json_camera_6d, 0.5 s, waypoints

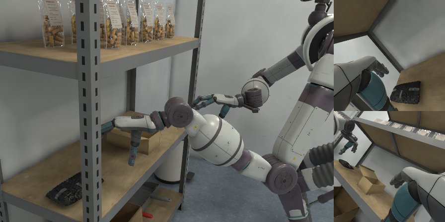R 181 28 1359, -69 70 20, -72 -62 -31, 119, tips 21 -14 152, 30 130 154, 6 130 154. L -177 132 928, -50 85 15, 86 46 23, 119, tips 21 14 152, 30 -130 153, 5 -131 155. Camera 601, 7 -94 -34
{"right": {"position": [0.181, 0.028, 1.359], "rotation": [0.091, 0.351, -0.932, -0.719, -0.624, -0.306], "gripper": 0.119, "thumb": [0.021, -0.014, 0.152], "index": [0.030, 0.130, 0.154], "middle": [0.006, 0.130, 0.154]}, "left": {"position": [-0.177, 0.132, 0.928], "rotation": [-0.127, -0.250, 0.960, 0.855, 0.463, 0.234], "gripper": 0.119, "thumb": [0.021, 0.014, 0.152], "index": [0.030, -0.130, 0.153], "middle": [0.005, -0.131, 0.155]}}

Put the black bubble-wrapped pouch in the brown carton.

{"right": {"position": [0.181, 0.028, 1.358], "rotation": [0.094, 0.351, -0.932, -0.719, -0.623, -0.308], "gripper": 0.119, "thumb": [0.021, -0.014, 0.152], "index": [0.030, 0.130, 0.154], "middle": [0.006, 0.130, 0.155]}, "left": {"position": [-0.260, 0.150, 0.912], "rotation": [-0.657, -0.319, 0.683, 0.691, 0.106, 0.715], "gripper": 0.119, "thumb": [0.021, 0.014, 0.152], "index": [0.030, -0.130, 0.153], "middle": [0.005, -0.130, 0.155]}}
